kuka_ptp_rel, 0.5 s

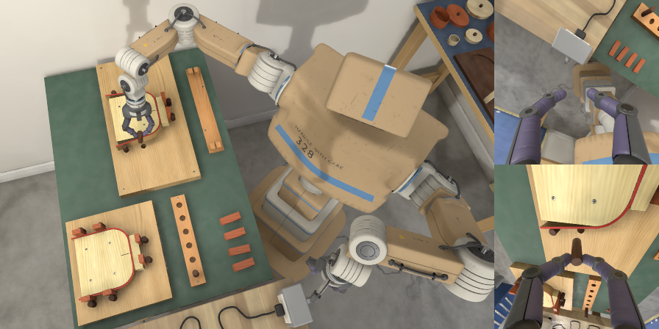R joints 124 88 -123 93 -74 6 -53, 341 -558 140, 25 11 -96, -84 52 -16, 12, tips 0 -15 145, 0 14 146. L joints 135 22 -107 101 -84 40 -105, 360 189 333, 0 0 -100, 0 -100 0, 32, tips 0 24 146, 0 -24 147. Torso joints 563. Base. Camera 604 61 1327, -33 -21 -92, -65 76 6

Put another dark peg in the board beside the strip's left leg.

R: PTP_REL {A1 -7.07, A2 -0.09, A3 -3.35, A4 -0.98, A5 10.52, A6 -0.67, A7 -1.11}
R: GRIP(0.1)
L: PTP_REL {A1 0.02, A2 0.00, A3 0.05, A4 0.07, A5 0.00, A6 0.01, A7 0.08}
L: GRIP(32.3)
